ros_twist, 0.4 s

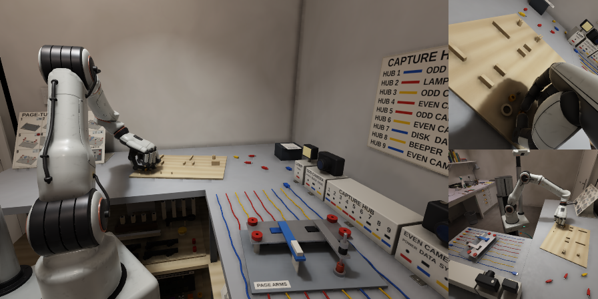R 441 412 8, -1 0 -100, 75 -66 0, 0, tips 25 52 154, 26 80 156, 9 61 92, -14 58 82, -31 58 74. Base. Camera -17 -500 380, 71 65 -27, 67 -74 0

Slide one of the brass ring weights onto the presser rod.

twist: {linear: {x: 0.000, y: -0.001, z: 0.069}, angular: {x: 0.00, y: 0.00, z: 0.00}}
gripper: {position: 0.001}
thumb: {thumb_x: 0.000, thumb_y: 0.000, thumb_z: 0.000}
index: {index_x: 0.002, index_y: -0.003, index_z: 0.000}
middle: {middle_x: 0.000, middle_y: 0.007, middle_z: -0.006}
ring: {ring_x: -0.001, ring_y: 0.005, ring_z: -0.004}
little: {little_x: 0.000, little_y: 0.000, little_z: 0.000}
cmd_vel: {linear: {x: 0.000, y: 0.000}, angular: {z: 0.000}}
